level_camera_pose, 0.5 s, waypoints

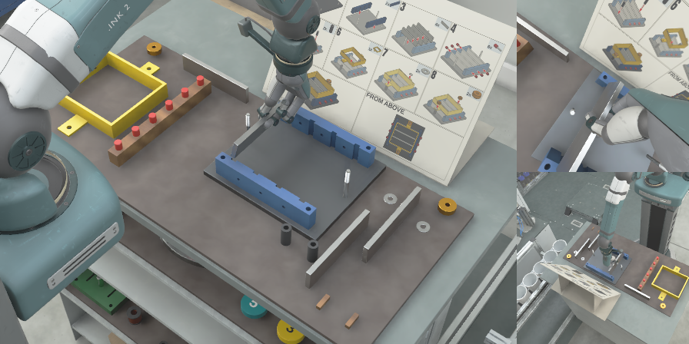R 18 987 996, -46 78 -42, 58 62 52, 0, tips 44 55 113, 20 44 116, 6 40 64. Base. Camera 1079, 0 74 67, 100 0 0
R505747499454578458558562552000t500500500i500500500m500500500 B500500500

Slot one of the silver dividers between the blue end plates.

R505749499454578458558562552000t493503500i500495496
